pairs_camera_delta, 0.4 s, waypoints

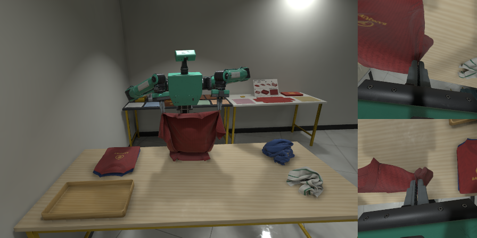R -106 -54 1260, 12 98 16, -99 12 1, 4. L 268 -72 1262, -3 99 15, 100 2 3, 3. Base. Camera 797, -3 -94 -35

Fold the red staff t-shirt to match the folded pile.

R: position x=-1 y=-11 z=-4 grip=-2 | L: position x=+0 y=-11 z=-4 grip=-3 | base forward=+0 left=+0 turn_left=+0.0
